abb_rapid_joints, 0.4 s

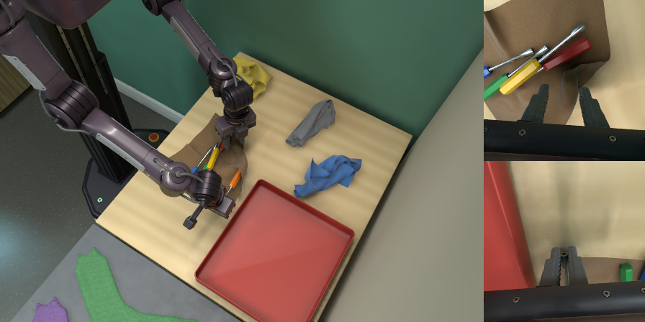R joints 17 -2 -1 54 -23 -69 -70, 513 -140 827, 1 16 -99, -100 -4 -2, 9. L joints 4 -4 -19 75 -6 -78 -3, 442 57 859, 0 -7 -100, 46 89 -6, 41. Torso joints 946. Base. Camera 799 -510 1957, -24 42 -88, 85 53 2
T_ROB_R: MoveAbsJ [17.4,-1.8,-1.4,53.8,-22.5,-68.8,-69.6], vmax, fine, tool0;
T_ROB_R: g_MoveTo 9.5;
T_ROB_L: MoveAbsJ [4.1,-4.1,-18.7,74.9,-6.0,-78.4,-2.6], vmax, fine, tool0;
T_ROB_L: g_MoveTo 40.8;
Set_torso [946.4];
Set_base [0.0,0.0,0.0];

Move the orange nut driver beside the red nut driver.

T_ROB_R: MoveAbsJ [17.5,-1.8,-1.4,53.8,-22.6,-68.8,-69.6], vmax, fine, tool0;
T_ROB_R: g_MoveTo 0.0;
T_ROB_L: MoveAbsJ [2.7,-7.0,-10.5,72.6,-11.8,-74.1,-7.8], vmax, fine, tool0;
Set_base [-0.1,-0.1,0.0];
